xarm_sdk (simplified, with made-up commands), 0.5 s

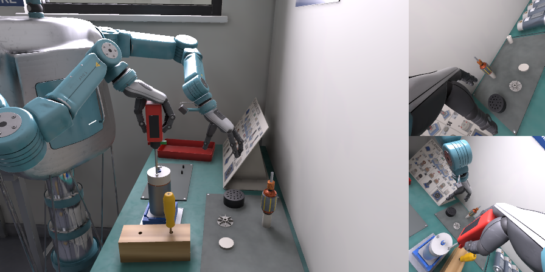R 384 38 336, 4 3 -100, 84 55 5, 36, tips 15 19 124, 24 70 125, 6 70 125. L 496 246 206, 0 0 -100, -100 -1 0, 96, tips 15 12 123, 24 -106 124, 6 -106 125. Base. Camera 832 -574 619, -40 83 -38, 90 44 1
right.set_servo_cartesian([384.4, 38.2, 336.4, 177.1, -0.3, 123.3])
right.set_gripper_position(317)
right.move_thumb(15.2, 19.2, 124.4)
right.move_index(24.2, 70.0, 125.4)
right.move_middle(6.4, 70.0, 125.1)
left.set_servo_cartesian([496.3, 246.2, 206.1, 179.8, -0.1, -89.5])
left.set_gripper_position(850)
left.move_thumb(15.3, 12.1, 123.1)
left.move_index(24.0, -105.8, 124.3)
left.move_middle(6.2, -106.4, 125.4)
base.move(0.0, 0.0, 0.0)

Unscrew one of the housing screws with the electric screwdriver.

right.set_servo_cartesian([384.1, 37.3, 328.7, 177.5, -0.3, 123.3])
right.set_gripper_position(186)
right.move_thumb(17.3, 50.4, 115.4)
right.move_index(22.3, 54.0, 121.3)
right.move_middle(5.7, 54.7, 119.8)
left.set_servo_cartesian([496.9, 246.3, 205.8, 179.8, -0.1, -89.5])
left.move_thumb(15.1, 12.0, 123.1)
left.move_index(24.0, -105.9, 124.3)
left.move_middle(6.7, -106.4, 125.4)
base.move(-0.1, 0.2, 0.0)
